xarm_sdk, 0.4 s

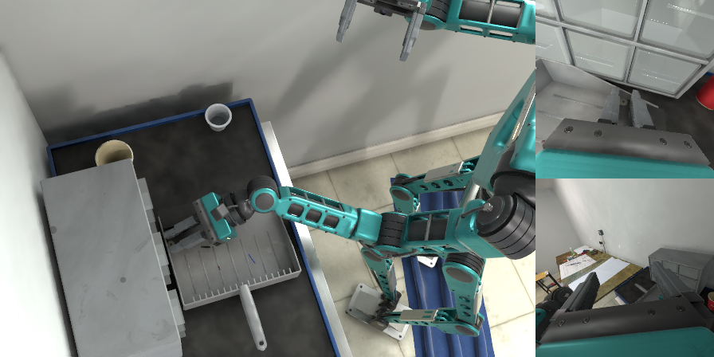R 395 125 475, -15 98 -9, 99 15 -6, 94. L 580 453 22, 57 73 -37, 79 -62 0, 21. Camera 360 765 1373, 8 -36 -93, -89 -45 10
right.set_servo_cartesian([395.0, 124.9, 475.4, -146.2, -83.7, 64.8])
right.set_gripper_position(850)
left.set_servo_cartesian([580.3, 452.9, 21.6, 179.4, -68.4, 52.5])
left.set_gripper_position(193)

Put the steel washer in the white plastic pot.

right.set_servo_cartesian([395.2, 125.2, 475.4, -146.1, -83.7, 64.8])
left.set_servo_cartesian([579.8, 452.6, 19.6, 180.0, -68.3, 52.0])
left.set_gripper_position(130)
